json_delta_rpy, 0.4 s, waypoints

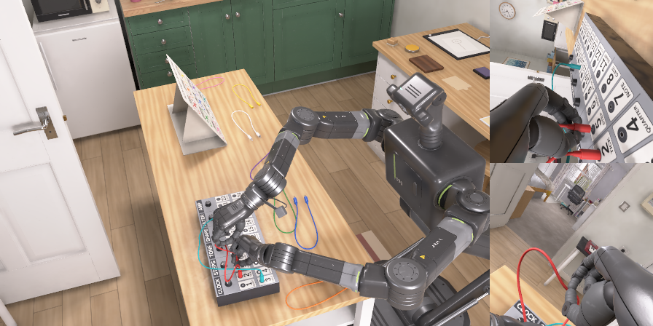R 731 54 209, 34 7 -94, 92 16 34, 0, tips 18 40 107, 19 51 108, 7 45 63, -11 43 56, -22 42 51. L 692 22 88, 59 -22 -78, 6 97 -24, 0, tips 14 -38 124, 24 -57 126, 7 -47 124, -10 -43 56, -22 -42 51. Base. Camera 887 928 1213, -20 -75 -63, -95 31 -6

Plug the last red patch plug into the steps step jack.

{"right": {"position": {"x": 0.0, "y": 0.0, "z": 0.2}, "grip": 0.01, "thumb": {"thumb_x": 3.1, "thumb_y": 21.5, "thumb_z": -15.7}, "index": {"index_x": 5.2, "index_y": -19.8, "index_z": -16.2}, "middle": {"middle_x": 0.0, "middle_y": 0.0, "middle_z": 0.4}, "ring": {"ring_x": -0.2, "ring_y": 0.2, "ring_z": -0.2}, "little": {"little_x": 0.4, "little_y": 0.0, "little_z": -0.1}}, "left": {"position": {"x": -0.4, "y": -0.5, "z": 0.2}, "rotation": {"roll": 0.1, "pitch": 0.1, "yaw": 0.0}, "grip": 0.07, "thumb": {"thumb_x": 1.0, "thumb_y": 5.1, "thumb_z": 0.0}, "index": {"index_x": 0.1, "index_y": -3.0, "index_z": -1.0}, "middle": {"middle_x": 0.7, "middle_y": -13.0, "middle_z": 1.2}, "ring": {"ring_x": 0.0, "ring_y": 2.0, "ring_z": 6.0}, "little": {"little_x": 0.9, "little_y": 2.2, "little_z": 7.1}}, "base": {"forward": 0.3, "left": 0.5, "turn_left": 0.0}}
